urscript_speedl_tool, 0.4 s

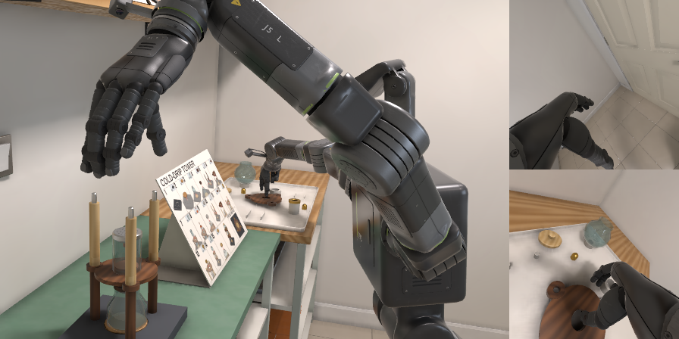R 76 555 2001, 0 100 2, -13 -2 99, 57, tips 15 11 125, 24 83 125, 6 83 125, -10 40 66, -22 39 59. L -135 129 585, 0 100 0, 44 0 90, 96, tips 15 12 123, 21 -106 124, 4 -106 125, -13 -107 122, -28 -104 102. Base. Camera 597, 1 23 97, 100 -6 0

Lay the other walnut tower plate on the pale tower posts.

speedl(in_tool([0.002, -0.003, 0.033, 0.00, 0.00, 0.00]), a=5) # right
rq_move(134) # right
set_thumb([0.000, 0.015, 0.000]) # right
set_index([0.000, -0.013, 0.000]) # right
set_middle([0.000, -0.012, 0.000]) # right
set_ring([0.000, 0.000, 0.000]) # right
set_little([0.000, 0.000, 0.000]) # right
speedl(in_tool([-0.001, 0.000, 0.000, 0.00, 0.00, 0.00]), a=5) # left
rq_move(0) # left
set_thumb([0.000, 0.000, 0.000]) # left
set_index([0.000, 0.000, 0.000]) # left
set_middle([0.000, 0.000, 0.000]) # left
set_ring([0.000, 0.000, 0.000]) # left
set_little([0.000, 0.000, 0.000]) # left
set_base([0.000, 0.000, 0.000])
